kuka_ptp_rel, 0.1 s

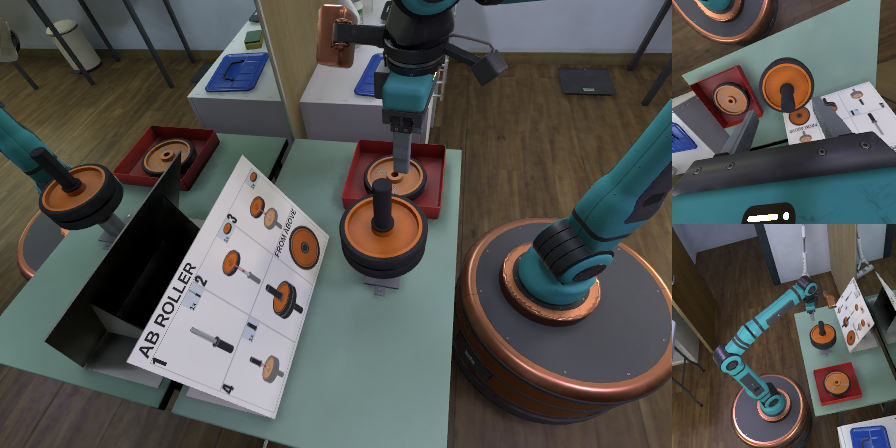R joints -34 -12 93 0 98 33, 445 253 391, 0 0 -100, 0 100 0, 75. Camera 368 645 734, 30 -53 -79, -93 -35 -12

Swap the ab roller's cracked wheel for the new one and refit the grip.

END
